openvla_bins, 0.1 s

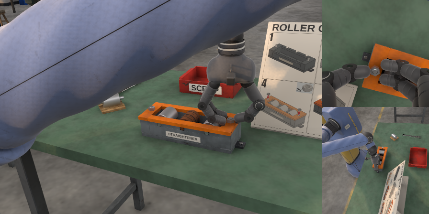R 174 36 808, 8 90 42, -96 -4 27, 17, tips 0 -21 158, 15 19 160, -15 19 160. Base. Camera 1306, -8 -90 -42

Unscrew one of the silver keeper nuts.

128 128 128 131 160 143 28 128 128 128 128 128 128 128 128 128 128 128 128
